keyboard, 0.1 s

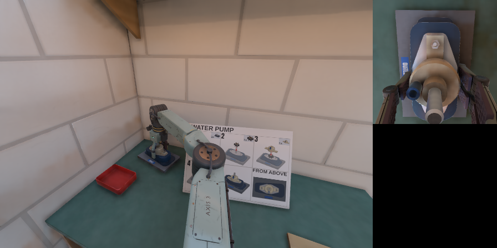R -151 492 646, -8 99 6, 58 0 81, 70. Base. Camera 543, 0 44 90, 100 0 0

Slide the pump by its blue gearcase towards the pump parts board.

> d1 r1 s1 x10
